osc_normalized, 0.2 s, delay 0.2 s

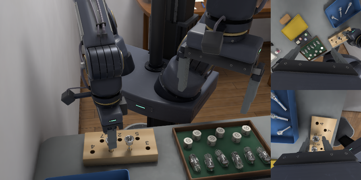R 431 128 83, 0 0 -100, -64 -77 0, 44. L 399 356 296, 0 0 -100, 0 -100 0, 110. Camera 816 463 605, -67 -45 -59, -55 83 0

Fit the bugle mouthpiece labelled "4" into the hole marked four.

[0.003, -0.003, -0.028, 0.000, 0.000, 0.000, 0.20, 0.000, 0.000, 0.000, 0.000, 0.000, 0.000, -1.00]
